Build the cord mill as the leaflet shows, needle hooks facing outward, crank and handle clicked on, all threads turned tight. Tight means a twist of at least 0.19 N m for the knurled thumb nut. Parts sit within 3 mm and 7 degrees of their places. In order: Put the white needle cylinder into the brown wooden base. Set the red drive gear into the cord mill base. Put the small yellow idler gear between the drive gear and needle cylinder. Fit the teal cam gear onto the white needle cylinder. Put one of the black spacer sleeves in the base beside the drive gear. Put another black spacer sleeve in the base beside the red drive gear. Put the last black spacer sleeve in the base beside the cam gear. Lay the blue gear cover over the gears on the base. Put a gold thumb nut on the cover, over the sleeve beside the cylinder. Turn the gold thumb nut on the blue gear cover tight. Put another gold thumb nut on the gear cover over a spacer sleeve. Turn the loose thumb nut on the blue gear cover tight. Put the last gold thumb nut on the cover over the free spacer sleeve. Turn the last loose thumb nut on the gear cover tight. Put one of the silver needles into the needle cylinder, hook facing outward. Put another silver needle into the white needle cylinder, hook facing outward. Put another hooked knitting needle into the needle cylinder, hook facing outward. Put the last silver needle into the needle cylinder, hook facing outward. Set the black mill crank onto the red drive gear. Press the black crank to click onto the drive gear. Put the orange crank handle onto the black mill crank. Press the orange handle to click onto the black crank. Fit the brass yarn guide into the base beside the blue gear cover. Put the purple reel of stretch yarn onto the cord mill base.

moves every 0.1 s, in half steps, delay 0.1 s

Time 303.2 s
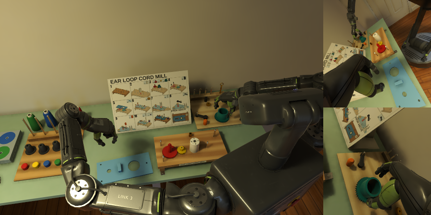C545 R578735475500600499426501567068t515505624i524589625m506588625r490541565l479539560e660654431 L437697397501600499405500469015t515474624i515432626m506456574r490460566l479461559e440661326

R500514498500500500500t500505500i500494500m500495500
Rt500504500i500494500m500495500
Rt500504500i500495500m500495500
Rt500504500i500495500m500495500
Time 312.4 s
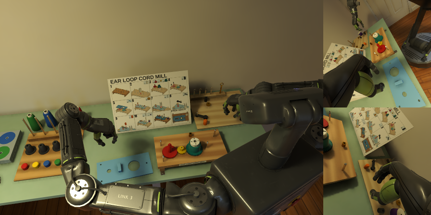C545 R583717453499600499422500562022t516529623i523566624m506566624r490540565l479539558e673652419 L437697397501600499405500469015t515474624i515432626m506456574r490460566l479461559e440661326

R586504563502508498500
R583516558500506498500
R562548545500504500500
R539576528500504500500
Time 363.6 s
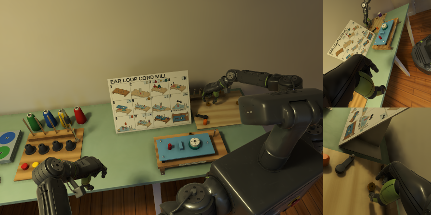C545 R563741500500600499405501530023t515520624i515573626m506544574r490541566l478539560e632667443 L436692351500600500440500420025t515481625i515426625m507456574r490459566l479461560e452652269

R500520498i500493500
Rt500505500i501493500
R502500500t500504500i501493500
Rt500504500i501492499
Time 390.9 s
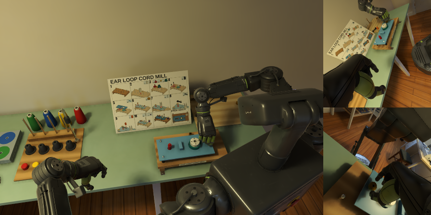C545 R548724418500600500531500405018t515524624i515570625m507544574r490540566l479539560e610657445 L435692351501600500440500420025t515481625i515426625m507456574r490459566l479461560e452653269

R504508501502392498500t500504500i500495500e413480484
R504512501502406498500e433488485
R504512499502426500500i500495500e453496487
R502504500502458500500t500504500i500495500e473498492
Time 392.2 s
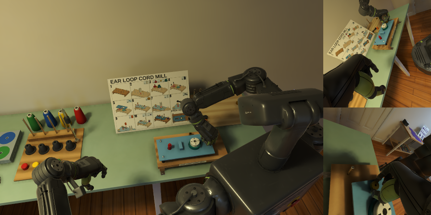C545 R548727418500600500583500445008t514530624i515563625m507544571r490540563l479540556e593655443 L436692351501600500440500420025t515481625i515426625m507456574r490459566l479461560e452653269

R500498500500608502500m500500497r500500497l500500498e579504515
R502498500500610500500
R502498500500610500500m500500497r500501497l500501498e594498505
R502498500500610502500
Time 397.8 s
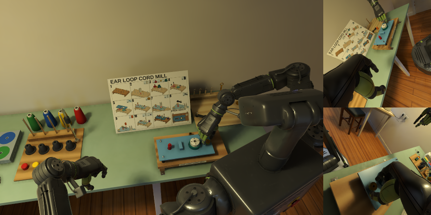C545 R548724418501600500430501428018t515524625i515571626m506544574r490540566l478539560e633652443 L436692351500600500439500420025t515481625i515426625m507456574r490459566l479461560e452653269

R500500498500388500500e407514513
R502500498500388500500
R504502501502388500500e399500500
R504508501502390500500t500506500i500494500
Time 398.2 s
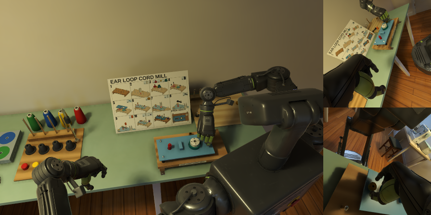C545 R548724418500600500503500400018t515524625i515571626m506544574r490540566l478539560e615657445 L435692351501600500440500420025t515481625i515426625m507456574r490459566l479461560e452653269

R504510501502406500500i500493500
R504512499502426500500t500506500i500493500e441498492
R504508501502456498500t500505500i501493500
R502502500500484498500t500504499i500494499
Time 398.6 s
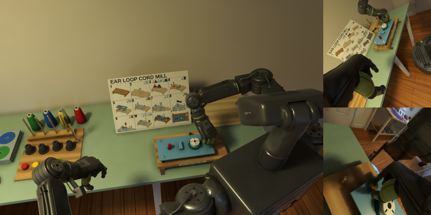C545 R548726418499600500566501425011t515529625i515565626m506544574r490540566l478539560e599658444 L435692351501600500440500420025t515481625i515426625m507456574r490459566l479461560e452653269

R502498500500498500500t501510496i502489496m500500498r500501498l501500498
Rt502516494i503483493m500500497r500500497
Rt502518494i503482493l501501497
R502498500500504500500m500500497r500500497
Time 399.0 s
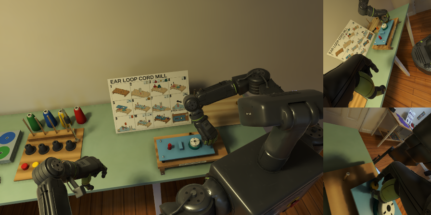C545 R548727418500600500572500430009t515530624i516563625m506544572r490540565l479539558e597658444 L436692351501600500439500420025t515481625i515426625m507456574r490459566l479461560e452653269

R502498500500526500500m500500497r500500497l501500497
R502498500500552500500m500500497r500500497l500500498
R504498501500580502500m500500497r500500497l500500498e559500510
R504498501500600502500m500500497r500500497l500500498 Le500496498
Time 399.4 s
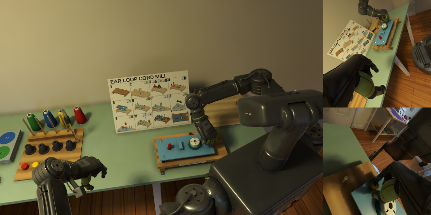C545 R548727418500600500557500418008t515530624i515563625m506544569r490540561l479540555e601659444 L435692351501600500439500420025t515481625i515426625m507456574r490459566l479461560e452653269

R504498501500608500500
R502498500500610500500m500500497r500501497l500501498
R502498500500612500500
R504498499500610502500e592488489
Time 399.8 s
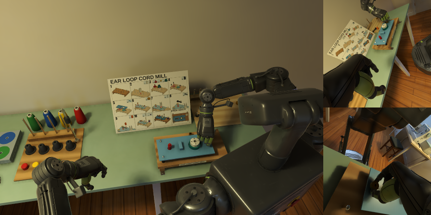C545 R548727418501600501483501401008t514530624i515563625m506544566r490540558l479540553e619658445 L436692351501600500440500420025t515481625i515426625m507456574r490459566l479461560e452653269

R504498499500598502500m500501498r499501499l500501499
R504498499500584502500e550460487
R502498498500576502500
R502498498500566500500r500502499e517454492
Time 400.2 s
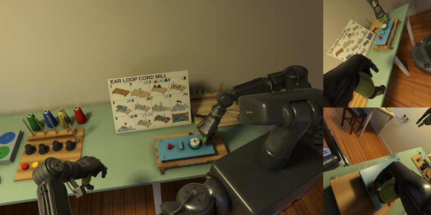C545 R548727418501600500422501438009t514530624i515563625m506545563r490541557l478541551e634653443 L436692351501600500440500420025t515481625i515426625m507456574r490459566l479461560e452653269

R504496499500556500500e503456494
R505498497500554500500
R503498496498554502500
R505498497498560502500
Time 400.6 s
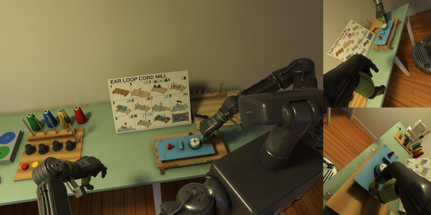C545 R548727418501600500402501478009t514530624i515563625m506545563r490543556l478542551e637645441 L435692351501600500440500420025t515481625i515426625m507456574r490459566l479461560e452653269

R505498497500570500500
R502498498500578498500
R502498498500590500500t506517495e462552511
R503498496500602500500e427546518
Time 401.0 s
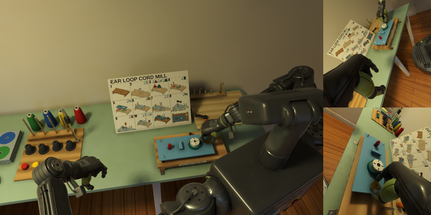C545 R548727418501600499404501527009t513531624i515563625m506545563r490543556l478542551e638655442 L436692351501600500440500420025t515481625i515426625m507456574r490459566l479461560e452653269

R503498496500610500500
R503498496500610500500e379546511
R503498496502598500500
R501496496502578498500e403516499
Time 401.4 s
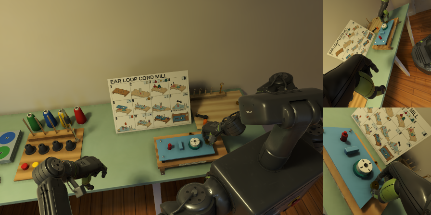C545 R548727418499600498451501587009t515531624i515563625m506545563r490543556l478542551e620665445 L436692351500600500440500420025t515481625i515426625m507456574r490459566l479461560e452653269

R500496498500548498500e437492499
R500498498500520498500
R502496498
hold
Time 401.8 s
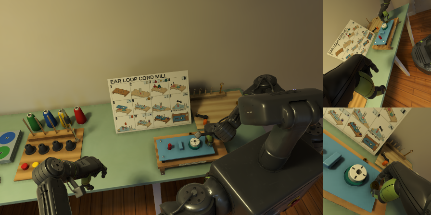C545 R548727418499600499487501599009t514531624i515563625m506545563r490543556l478542551e607667445 L436692351501600500440500420025t515481625i515426625m507456574r490459566l479461560e452653269

Rt503514496i502485496
Rt501506499i501494499
Rt500499500i500501500e494488501
Rt500497500i500503500
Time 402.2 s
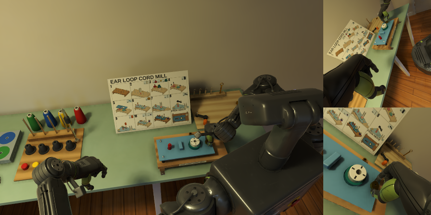C545 R548727418499600499487501599009t515530624i515564626m506545563r490543556l478542551e607667445 L436692351501600500439500420025t515481625i515426625m507456574r490459566l479461560e452653269

Rt500495500i500504500
Rt500494500i500505500m500499504r500498504l500499501
Rt500496500i500503500m500499506r500499503l501498505
Rm500500506r500498507l500499504
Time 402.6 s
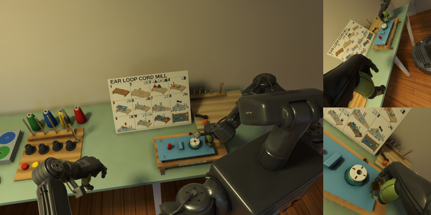C545 R548726418499600499487501599016t514526624i515568626m506545563r490543556l478541551e606665445 L435692351501600500440500420025t515481625i515426625m507456574r490459566l479461560e452653269

Rm500500504l500499503
Rt501500500r500500504l500500502e492490499
R502496500500498500500m500500502r500500502
R502492498500480500500m500500502r500500502l501500502e510476501
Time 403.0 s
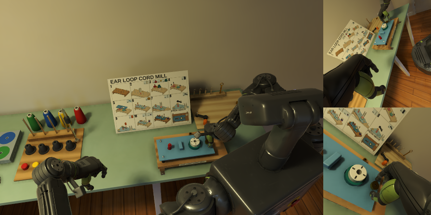C545 R548726418500600499487501599018t514524624i515570626m507544570r490541563l478540556e606664445 L436692351501600500439500420025t515481625i515426625m507456574r490459566l479461560e452653269

R502490498500454500500m500500502e542468506
R502488500500428500500m500500502r500500502l500500502e574472502
R502488500500410500500m500500502r500499501l500500502e604474496
R504490501500400502500e617464488
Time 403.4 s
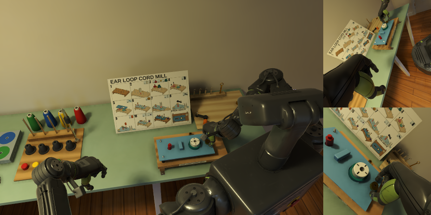C545 R548725418500600499457501590018t515524624i515570626m507544572r490541565l479540558e615659445 L435692351501600500440500420025t515481625i515426625m507456574r490459566l479461560e452653269

R502494498500398502500m500500502
R502496498500402500500
R502498500500406500500
R500498500500420502500e518446488
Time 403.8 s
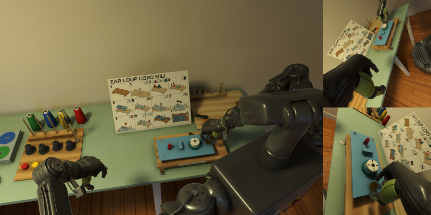C545 R548724417502600499407502538018t515524624i515570626m507544574r490540566l478540559e635651442 L436692351501600500439500420025t515481625i515426625m507456574r490459566l479461560e452653269

R500496502500438502500
R500496502500452502500
R500498500498456502500
R502500502500458500500e478472499
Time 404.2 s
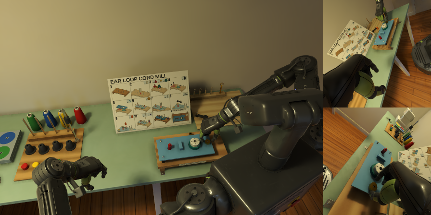C545 R548724417501600500401501489018t515524624i515570626m507544574r490540566l478540559e636640441 L435692351501600500440500420025t515481625i515426625m507456574r490459566l479461560e452653269

R501498504502456500500e499518504
R502500500500450500500e513558510
R504500499500448500500e513570510
R504498499500446500500e499564510
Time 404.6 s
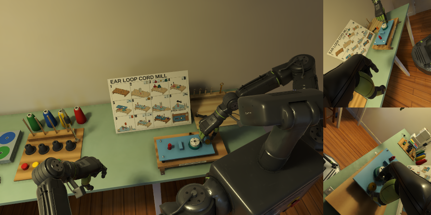C545 R548724418501600500410501457018t515524624i515570626m507544574r490540566l478540559e635642441 L435692351501600500439500420025t515481625i515426625m507456574r490459566l479461560e452653269

R502498498500432500500
R500498498500412500500
R500506498500400500500
R500508498500398500500t500503500i500495500
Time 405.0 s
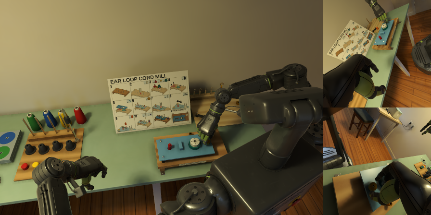C545 R548724418501600500442501418018t515524624i515570626m507544574r490540566l478540559e630654444 L436692351500600500439500420025t515481625i515426625m507456574r490459566l479461560e452652269

R502510498500410500500t500505500i500493500e422512507
R504510499500428500500e431502502
R504506501502456500500t500504500i501493499e458500500
R504502501t500501500i500496499
